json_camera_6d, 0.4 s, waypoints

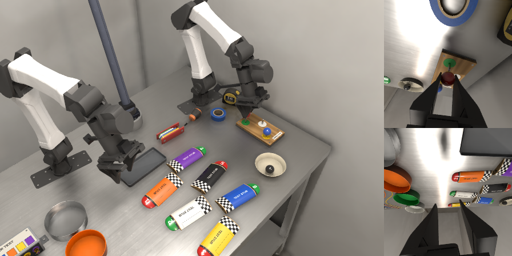R -199 132 1002, 40 82 42, 51 -58 64, 50. L 202 -55 1313, 30 82 49, 61 -56 56, 29. Camera 942, 0 -72 -70
{"right": {"position": [-0.199, 0.132, 1.002], "rotation": [-0.766, 0.041, 0.641, 0.506, -0.577, 0.641], "gripper": 0.050}, "left": {"position": [0.202, -0.055, 1.313], "rotation": [-0.733, -0.131, 0.668, 0.609, -0.563, 0.558], "gripper": 0.029}}

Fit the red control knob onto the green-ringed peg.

{"right": {"position": [-0.199, 0.132, 1.002], "rotation": [-0.765, 0.042, 0.642, 0.507, -0.576, 0.641], "gripper": 0.050}, "left": {"position": [0.203, -0.049, 1.320], "rotation": [-0.734, -0.128, 0.667, 0.608, -0.560, 0.562], "gripper": 0.019}}
